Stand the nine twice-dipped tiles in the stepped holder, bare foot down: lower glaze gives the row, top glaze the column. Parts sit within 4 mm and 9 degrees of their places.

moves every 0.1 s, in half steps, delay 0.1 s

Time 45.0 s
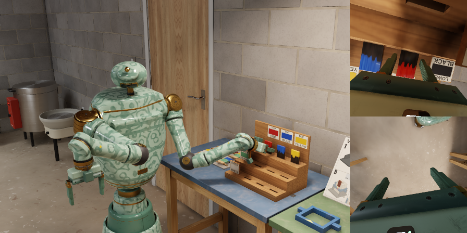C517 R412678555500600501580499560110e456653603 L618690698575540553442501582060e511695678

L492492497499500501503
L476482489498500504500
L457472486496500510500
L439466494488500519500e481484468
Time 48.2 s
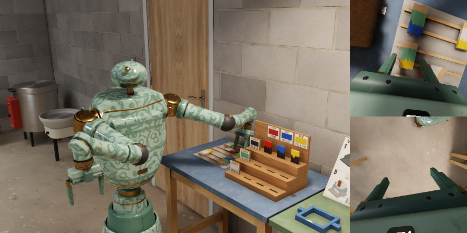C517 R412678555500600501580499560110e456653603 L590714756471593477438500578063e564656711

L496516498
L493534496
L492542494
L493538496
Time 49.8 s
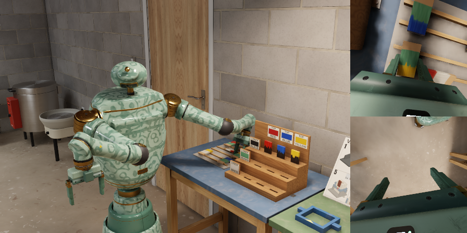C517 R412678555500600501580499560110e456653603 L588723755471593477438500578044e561662711

L489416480506500492500
L485402464510500488500e496468421
L481402451515502483500
L482410440517502481500
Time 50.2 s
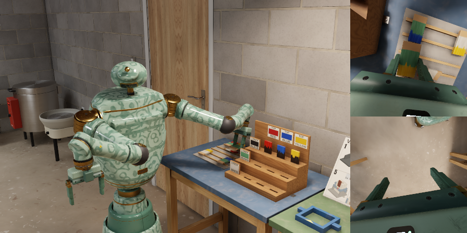C517 R412678555500600501580499560110e456653603 L586705749479596483438501578044e562655699

L485416432520502478500
L492422425520500475500
L501430419522500474500
L512438414522500471500
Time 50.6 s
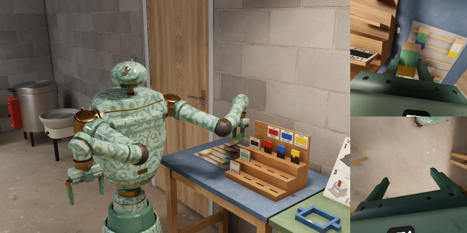C517 R412678555500600501580499560110e456653603 L584688735497600497438500579044e554652677

L524448406523502469500
L535460403523500469500e415532431
L542472402525500471500
L549482404523500469500
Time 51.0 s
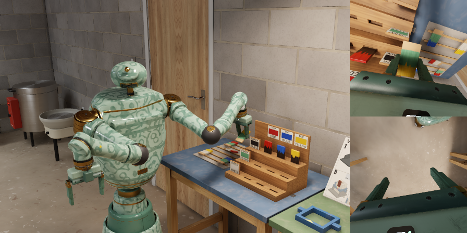C517 R412678555500600501580499560110e456653603 L589678715519597515438500579044e538654660

L555492404523500469500
L558502404522500471500
L559508405522502471500
L560512407522502471500
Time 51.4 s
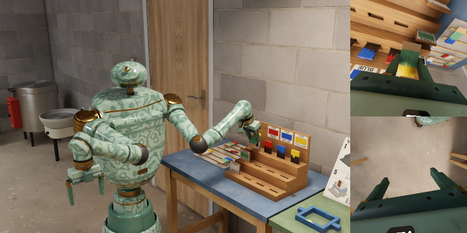C517 R412678555500600501580499560110e456653603 L600677694538587530438499579044e523664654

L560516407522502471500e478546518
L559522408522504471500
L558526410519504471500
L556528411519504471500
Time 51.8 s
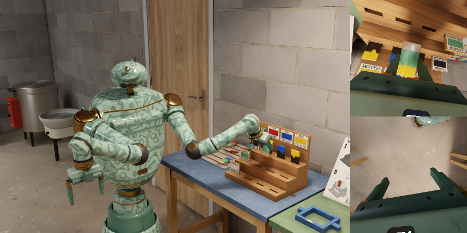C517 R412678555500600501580499560110e456653603 L613681674555572543439499579044e518672657

L555530415519504474500
L547532425519504476500
L540530440515504481500
L529528458510504485500
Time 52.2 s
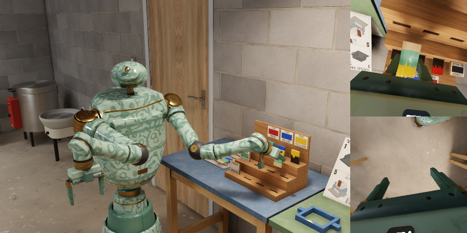C517 R412678555500600501580499560110e456653603 L623687657567555550441499580044e522674660

L520526475506502489500
L514520489504502493500
L510514496
L506508500501500499500
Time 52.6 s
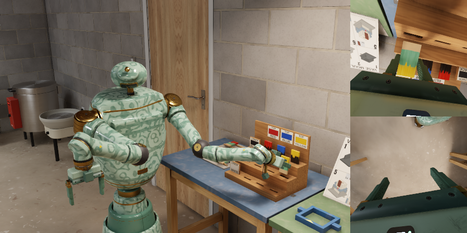C517 R412678555500600501580499560110e456653603 L627692651572547551442500581044e526673662

L501504501
hold
hold
L499498501
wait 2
